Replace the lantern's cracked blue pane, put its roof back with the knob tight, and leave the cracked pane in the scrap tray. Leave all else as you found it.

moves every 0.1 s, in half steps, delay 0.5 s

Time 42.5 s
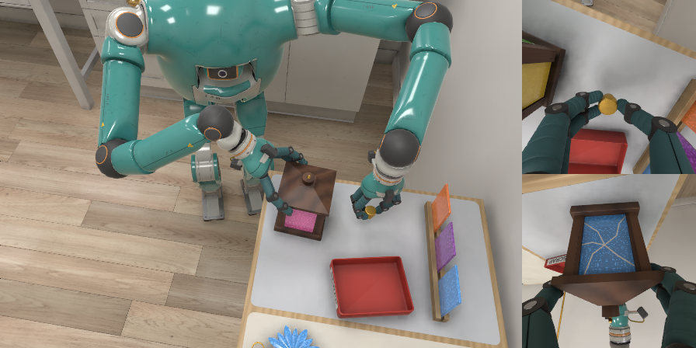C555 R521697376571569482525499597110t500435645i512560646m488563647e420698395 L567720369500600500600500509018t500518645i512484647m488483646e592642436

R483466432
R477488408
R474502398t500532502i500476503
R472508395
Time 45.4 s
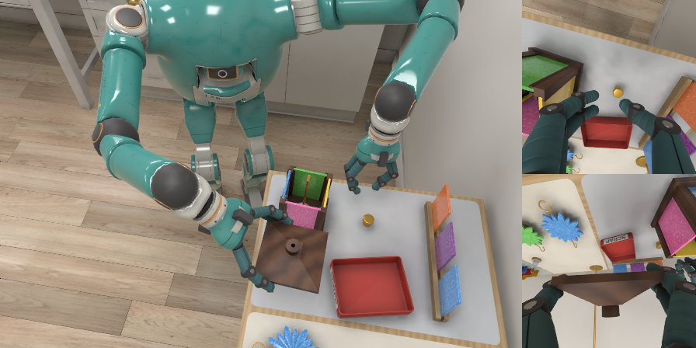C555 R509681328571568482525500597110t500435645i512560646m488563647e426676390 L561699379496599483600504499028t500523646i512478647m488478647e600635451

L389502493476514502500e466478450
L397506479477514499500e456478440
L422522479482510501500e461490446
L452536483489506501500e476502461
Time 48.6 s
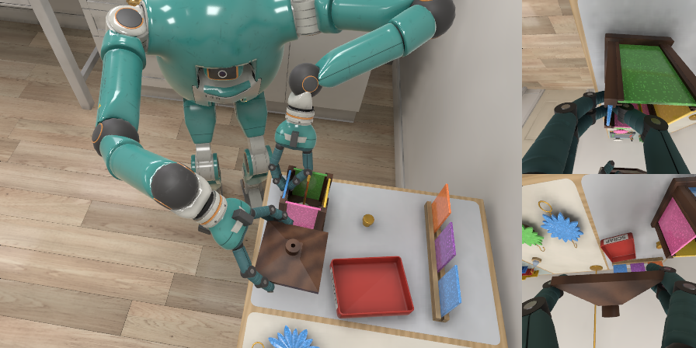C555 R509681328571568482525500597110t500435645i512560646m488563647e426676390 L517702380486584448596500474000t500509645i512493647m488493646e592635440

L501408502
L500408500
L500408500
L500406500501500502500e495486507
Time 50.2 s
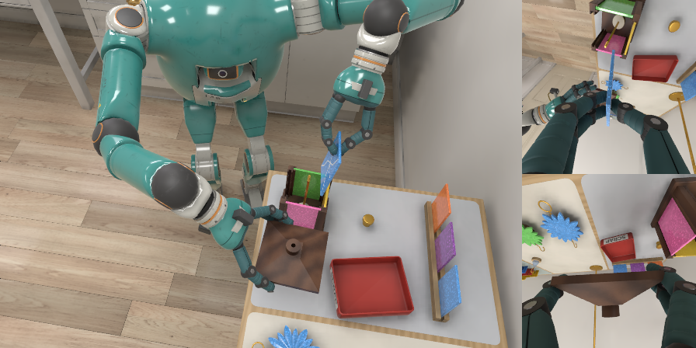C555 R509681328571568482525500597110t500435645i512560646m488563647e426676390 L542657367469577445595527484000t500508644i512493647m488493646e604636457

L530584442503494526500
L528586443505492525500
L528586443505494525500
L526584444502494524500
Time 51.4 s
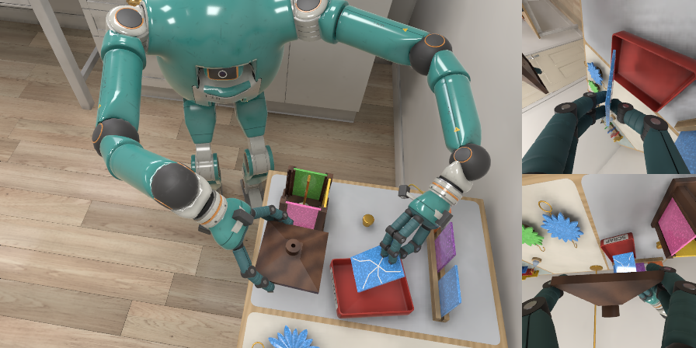C555 R509681328571568482525500597110t500435645i512560646m488563647e426676390 L568701332439555443566575501000t500508644i512493647m488493646e601665439

L498510501
L495524498501500502500
L490538499
L488544500
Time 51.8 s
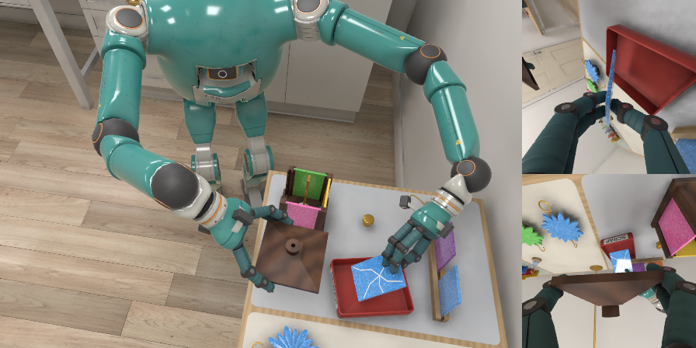C555 R509681328571568482525500597110t500435645i512560646m488563647e426676390 L569703330438553443565576501000t500508644i512493647m488493646e600667438

L491536500t500473483i500525486m500523487
L496522500
L500510500
hold
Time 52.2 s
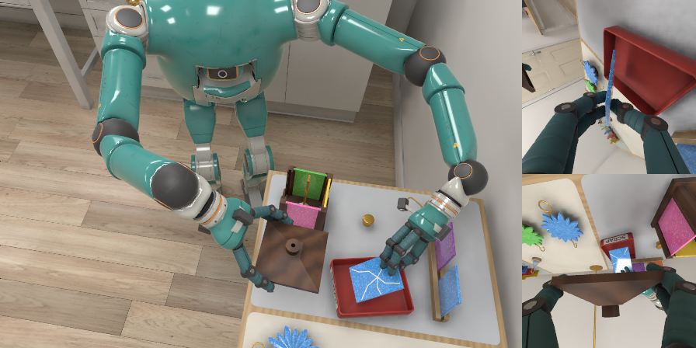C555 R509681328571568482525500597110t500435645i512560646m488563647e426676390 L568708330438553443564577501000t500508644i512493647m488493646e599669438

hold
hold
Lt500485493i500513494m500512494
Lt500501500i500501500m500501500
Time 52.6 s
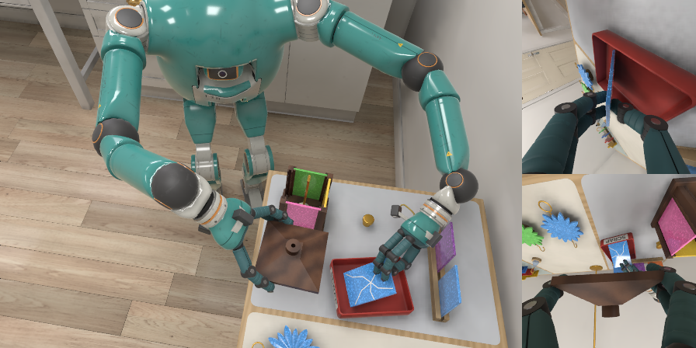C555 R509681328571568482525500597110t500435645i512560646m488563647e426676390 L567713330438553443564577501000t500508644i512493647m488493646e599671438

Lt500502500i500499500m500499500
Lt500502500i500497500m500497500
Lt500502499i500496499m500496499
Lt500507500i500490500m500491500
L507500501t500512500i500488499m500489500
L517500502i500490500
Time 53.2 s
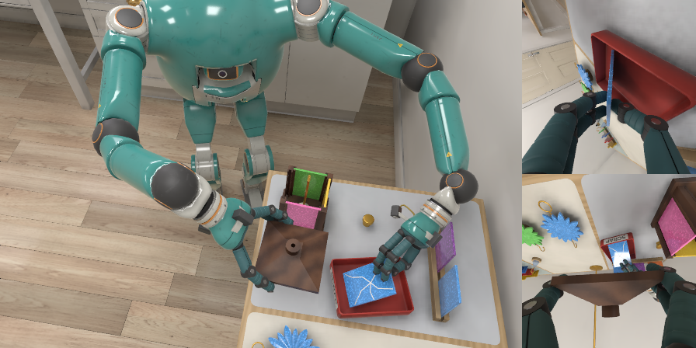C555 R509681328571568482525500597110t500435645i512560646m488563647e426676390 L567713330438553443564577501002t500511645i512492647m488492646e599672438

L524500503
L526496502t500502500i500498500
L530482502
L535464501499500498500
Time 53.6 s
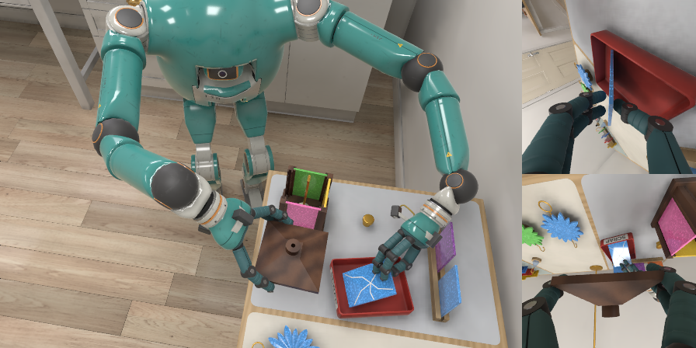C555 R509681328571568482525500597110t500435645i512560646m488563647e426676390 L567713330438553443564577501016t500517645i512484647m488484646e599672438

L532442501499502485500t500499500
L528426501497504470500
L525418500495506453500
L529424498493508442500
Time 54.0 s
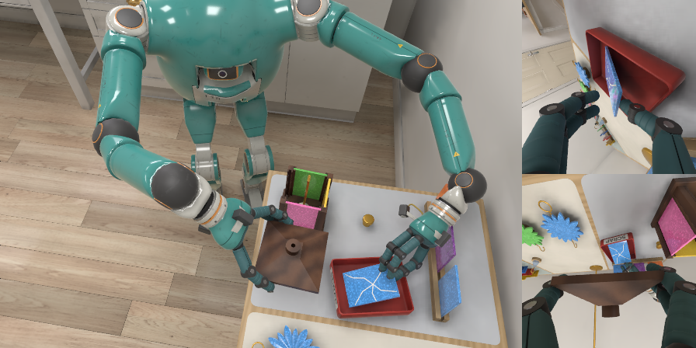C555 R509681328571568482525500597110t500435645i512560646m488563647e426676390 L572713330437553443564577501028t500524645i512479647m488479646e599672438

L541442496496512438500
L559462495499512439500
L572486495501514440500
L575504495502514442500
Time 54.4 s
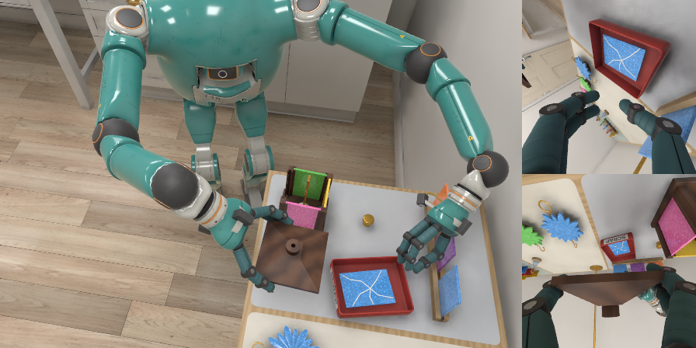C555 R509681328571568482525500597110t500435645i512560646m488563647e426676390 L580698330448564443579562497027t500523645i512479646m488479646e599661438

L557522496504510457500
L530532497503506476500
L512530498
L504518500
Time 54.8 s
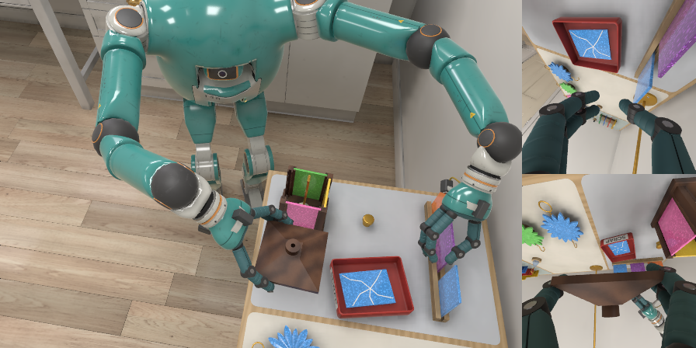C555 R509681328571568482525500597110t500435645i512560646m488563647e426676390 L590689329472578444596527489027t500523645i512479646m488479646e596653436

L500508500
hold
L498500501499500498500
hold
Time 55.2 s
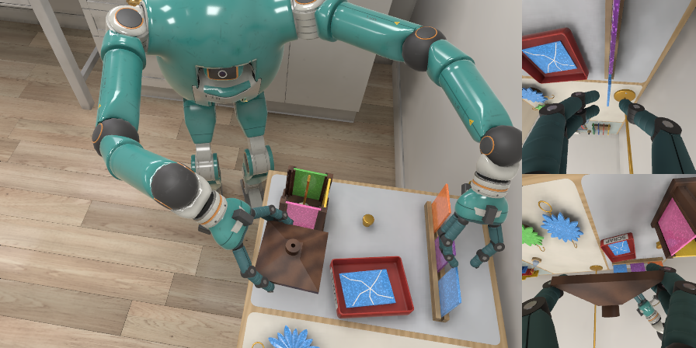C555 R509681328571568482525500597110t500435645i512560646m488563647e426676390 L601695329490584447598501482027t500523645i512479646m488479646e593651433

hold
hold
L498510492t500496500i500505500m500504500
L493520483501500502500
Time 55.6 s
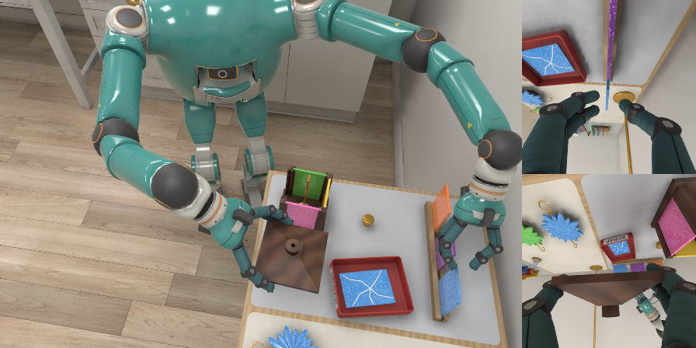C555 R509681328571568482525500597110t500435645i512560646m488563647e426676390 L601696329490584447598500482027t500523645i512479646m488479646e593653433

L490532478t500496500
L491536475t500496500i500505500m500504500
L495534478t500496500i500505500m500504500
L497526481t500496500
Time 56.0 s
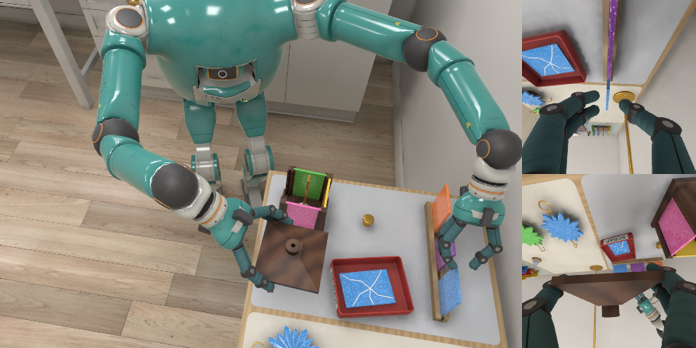C555 R509681328571568482525500597110t500435645i512560646m488563647e426676390 L601697328491584446598500482026t500522645i512479646m488480646e593653433

Lt500496500i500505500m500504500
L499504498t500496500i500505500m500504500
Lt500496500i500505500m500504500
Lt500496500i500505500m500504500
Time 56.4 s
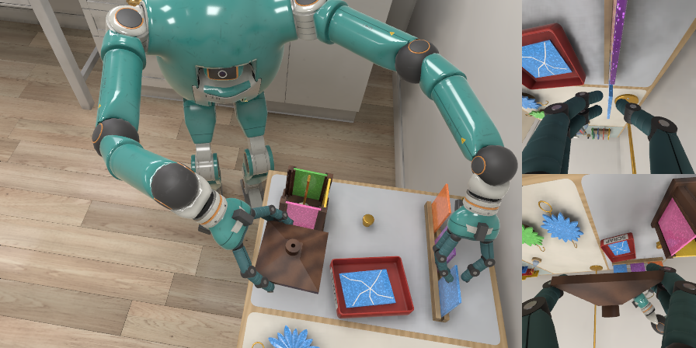C555 R509681328571568482525500597110t500435645i512560646m488563647e426676390 L599704323490584447598500482015t500517645i512485647m488484646e588657427

Lt500496500i500505500m500504500
Lt500501500i500500499m500504500
Li500500499m500504500
Lt500494498i500506498m500503499
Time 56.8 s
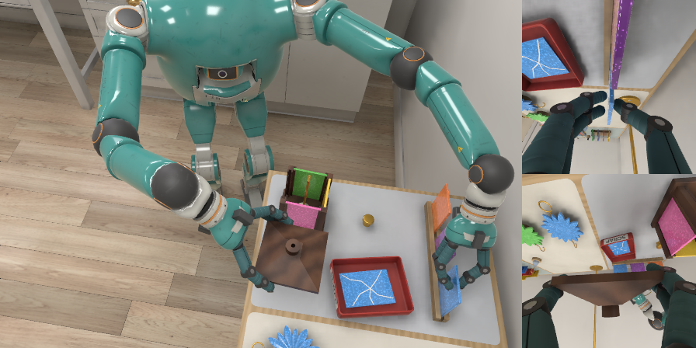C555 R509681328571568482525500597110t500435645i512560646m488563647e426676390 L599706322490584447598500482006t500512645i512491647m488489646e587659426

Lt500481491i500515494m500511495
Lt500471484i500522489m500518490
Lt500470482i500524487m500521488
Lm500521488
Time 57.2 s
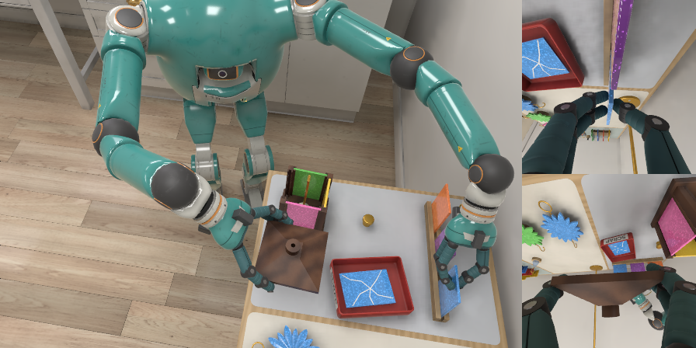C555 R509681328571568482525500597110t500435645i512560646m488563647e426676390 L599705322490584447598500482003t500512646i512492647m488492647e587659426

Lt500472482i500525486
hold
hold
L500482500
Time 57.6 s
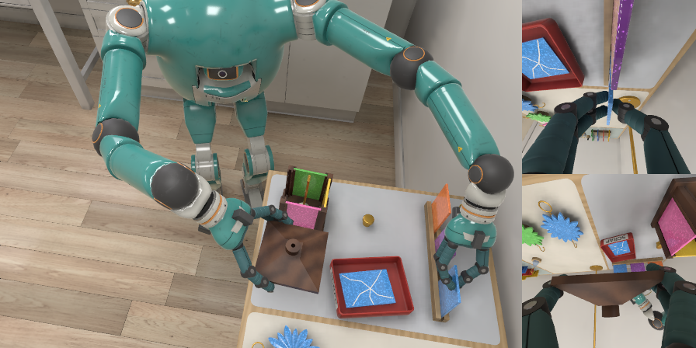C555 R509681328571568482525500597110t500435645i512560646m488563647e426676390 L599706322490584447598500482000t500509645i512493646m488493646e587659426

L500464500
L495442503
L487430509
L467434523e525450532
L447446536e540446551
L435452547499502503500
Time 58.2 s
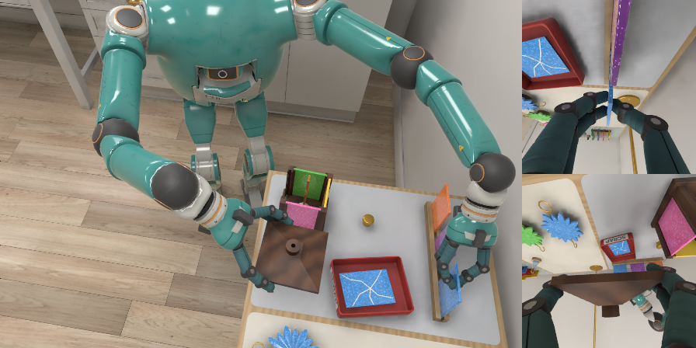C555 R509681328571568482525500597110t500435645i512560646m488563647e426676390 L599702322490584447598500482000t500509645i512493646m488493646e586657426

L429452553
L424448553501504502500
L420448553
L421450552501504502500
